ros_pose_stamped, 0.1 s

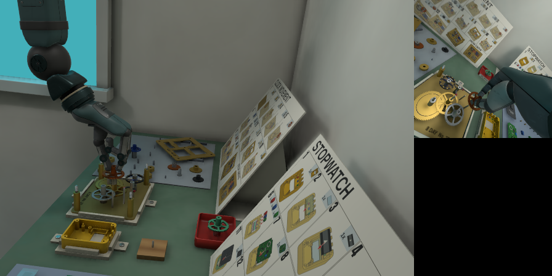R 448 -278 912, 4 -2 -100, 79 -61 4, 0, tips 15 36 124, 16 57 125, 7 45 63. Base. Camera 257 -950 1230, 49 80 -33, 87 -49 10
pose: {position: {x: 0.4477, y: -0.2783, z: 0.9117}, orientation: {x: 0.897, y: 0.441, z: 0.011, w: 0.019}}
gripper: {position: 0.0000}
thumb: {thumb_x: 0.0148, thumb_y: 0.0364, thumb_z: 0.1243}
index: {index_x: 0.0159, index_y: 0.0575, index_z: 0.1254}
middle: {middle_x: 0.0065, middle_y: 0.0448, middle_z: 0.0626}
base: {forward: 0.0000, left: 0.0000, turn_left: 0.000}

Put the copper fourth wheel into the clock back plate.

pose: {position: {x: 0.4455, y: -0.2805, z: 0.9017}, orientation: {x: 0.898, y: 0.440, z: 0.010, w: 0.021}}
thumb: {thumb_x: 0.0158, thumb_y: 0.0444, thumb_z: 0.1224}
index: {index_x: 0.0167, index_y: 0.0512, index_z: 0.1230}
middle: {middle_x: 0.0065, middle_y: 0.0448, middle_z: 0.0625}
